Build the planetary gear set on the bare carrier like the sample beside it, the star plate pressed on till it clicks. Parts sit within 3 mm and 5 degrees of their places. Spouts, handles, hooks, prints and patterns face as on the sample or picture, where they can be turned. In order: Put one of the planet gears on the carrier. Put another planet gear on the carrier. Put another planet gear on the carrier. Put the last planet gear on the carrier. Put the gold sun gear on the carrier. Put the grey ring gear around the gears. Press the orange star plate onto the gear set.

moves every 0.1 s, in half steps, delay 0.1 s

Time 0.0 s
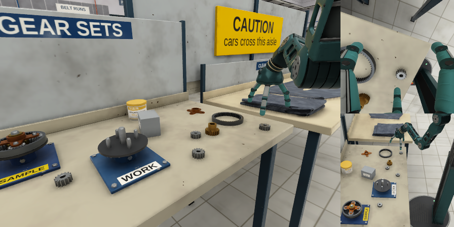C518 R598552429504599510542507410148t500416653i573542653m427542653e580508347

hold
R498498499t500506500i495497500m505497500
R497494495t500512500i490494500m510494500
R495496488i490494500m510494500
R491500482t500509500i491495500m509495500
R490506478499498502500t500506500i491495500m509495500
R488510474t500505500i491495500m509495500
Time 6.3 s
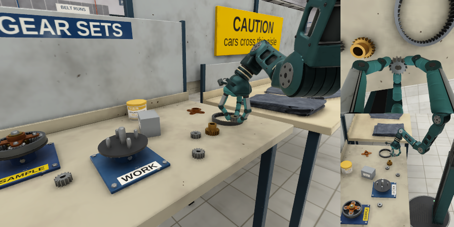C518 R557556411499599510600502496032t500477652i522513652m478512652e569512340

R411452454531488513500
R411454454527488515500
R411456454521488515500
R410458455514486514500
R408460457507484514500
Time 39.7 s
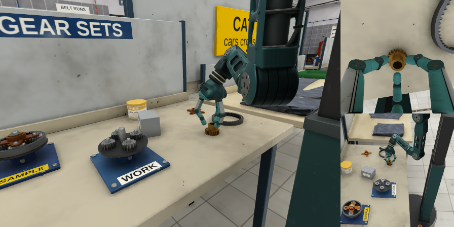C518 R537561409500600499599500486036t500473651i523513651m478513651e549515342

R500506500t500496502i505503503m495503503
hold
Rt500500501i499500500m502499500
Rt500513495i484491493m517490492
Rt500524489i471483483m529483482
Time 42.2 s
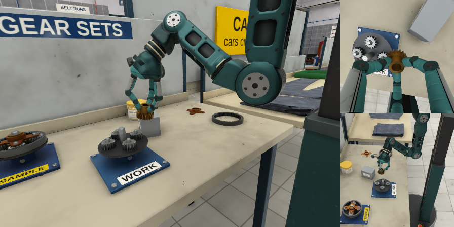C518 R477534382486599507595511530025t500478651i517510650m483510651e546515351

R433498436491488482500
R455510454495492491500
R479510475497494497500t500520490i478487487m524485484
Rm524484484
Ri478487486m524484483
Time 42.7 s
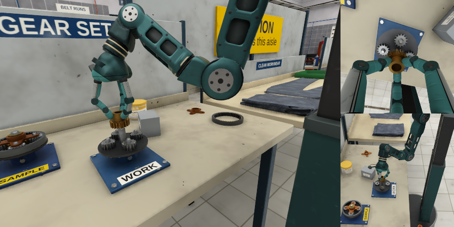C518 R462535368501600500592499539025t500478651i517510650m483510651e530513356

Rm524484484
Rm524485484
Rm524485484
R501498498t500519490m523485484
R504502498500496500500m523485484
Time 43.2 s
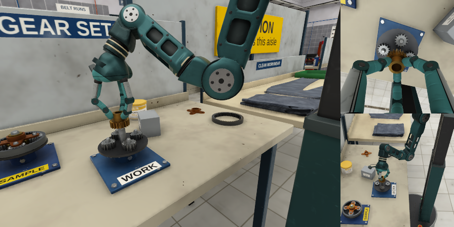C518 R462535368500600500592500539025t500478651i517510650m483510651e530513356

R504508498m523484484
R503516500m524484484
R501522498t500520490m524484484
R501524498m524484484
R500524500m524484484
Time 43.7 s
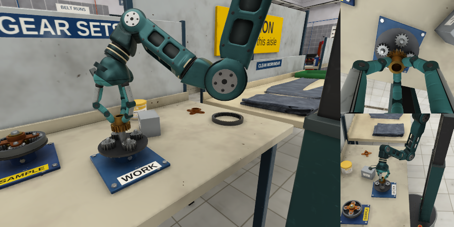C518 R462538367500600499591500541025t500478651i517510650m483510651e532513355

R500522500m524484484
R500524500t500516492i482490489m519486487
R500524500t500513494i485491492m516488490
R500524500t500512495i487493493m514489491
R500522500t500511495i488493494m513490492
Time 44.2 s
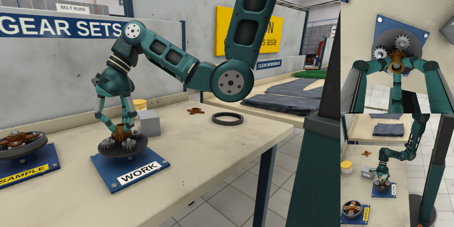C518 R462545367500600499591500541025t500478651i517510650m482510651e535514354

R500520500t500506498i494497498m507494497
Rt500501500i499500500m501500500
Rt500499500i501500500m499500500
Rt500498500i501501500
Rt500498499i501501499m499501499
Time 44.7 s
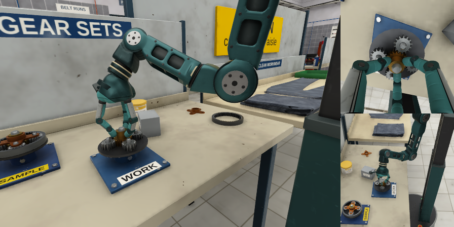C518 R462548367500600500591500541028t500476652i519511651m481511652e536514354

Rt500497500i502501500m498501500
Rt500495500i505503500m494503500
Rt500496501i506503501m493504501
Rt500497501i505503501m495503501
Rt500498501i503502501
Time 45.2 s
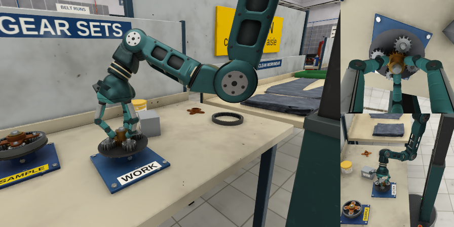C518 R462549367500600500591500541039t500471652i523513651m476514651e537514354

Ri502501501
hold
hold
R503478503
R508454509502502501500t500497500i503502500m497501500
R525444532504508508500t500492500i507504500m493504500
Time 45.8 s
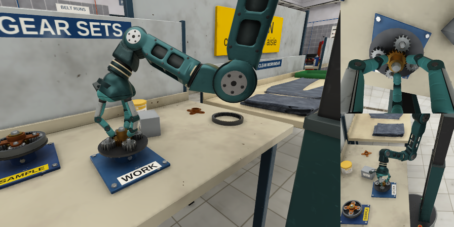C518 R463546368500600500591500541044t500469653i526515652m474515652e536514354

R549452554504514514500t500486500i512507500m488507500
R569468571508516522500t500483500i515509500m485509500
R576482577514516527500t500482500i516509500m484509500
R579492577518518528500t500482500i517510500m483510500
R576498574521520525500t500482500i517510500m483510500
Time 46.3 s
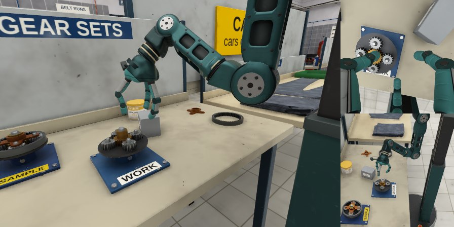C518 R477537384483598508594514530085t500448653i544525653m456525653e547515351

R577506573520520520500t500482500i517510500m483510500
R582510574521522515500t500483500i516509500m484509500
R584512574518524507500t500482500i516509500m484509500
R586514572513524500500t500489500
R586516569508524494500t500492499
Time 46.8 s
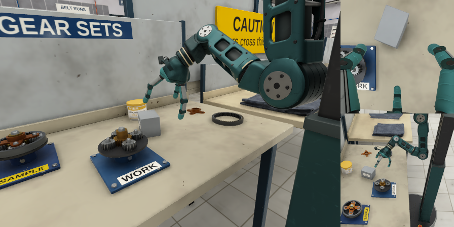C518 R498538403472592528596525515144t500420653i570540653m431540653e557514335

R586518569506524492500
R587520568505526491500t500499500
R589524565503526490500
R591524563496524489500
R592524562488522487500
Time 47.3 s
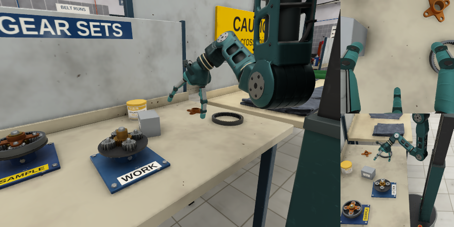C518 R521543420485592536598519494148t500416653i573542653m427542653e551514335

R590526560479522488500
R590528557473522488500
R588530553469520490500
R590532552467518493500
R588540548469518497500
